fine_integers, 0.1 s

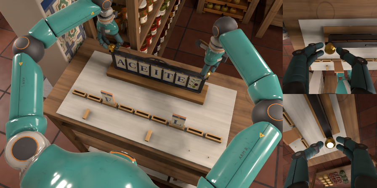R 610 -177 198, 0 0 -100, 95 -31 0, 33, tips 0 -26 145, 12 24 147, -12 25 147. L 608 248 198, 0 0 -100, -6 -100 0, 32, tips 0 25 146, 12 -24 147, -12 -24 147. Base. Camera 27 -136 941, 46 20 -86, 36 -93 -2
60997,-17661,19831,-25424,-18447,-88,3298,0,-2563,14507,1151,2434,14663,-1151,2457,14683,60800,24781,19848,31399,-962,34,3196,0,2511,14577,1152,-2436,14696,-1151,-2354,14682,0,0,0

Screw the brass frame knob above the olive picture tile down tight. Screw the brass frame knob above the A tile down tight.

61061,-17584,19831,-20407,-23863,-84,3299,0,-2541,14504,1151,2420,14669,-1151,2465,14602,60866,24857,19848,30761,6396,34,3246,0,2506,14573,1152,-2448,14690,-1151,-2367,14676,-16,-10,0
